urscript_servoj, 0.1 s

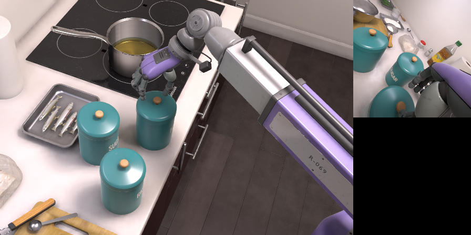R joints 75 97 131 34 -82 -66, 316 -591 191, 0 0 -100, 99 -17 0, 45, tips 16 17 122, 21 78 123, 4 77 123, -12 79 120, -27 80 107. Torso joints 666. Camera 677 123 1059, -34 -55 -77, -90 42 10
servoj([1.3135, 1.6951, 0.131, 0.5886, -1.4237, -1.1517])
rq_move(131)
set_thumb([0.016, 0.017, 0.122])
set_index([0.021, 0.078, 0.123])
set_middle([0.004, 0.077, 0.123])
set_ring([-0.012, 0.079, 0.120])
set_little([-0.027, 0.080, 0.107])
set_torso([0.666])

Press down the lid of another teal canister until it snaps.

servoj([1.2448, 1.7197, 0.146, 0.5684, -1.4049, -1.0770])
rq_move(132)
set_thumb([0.015, 0.017, 0.122])
set_ring([-0.012, 0.078, 0.120])
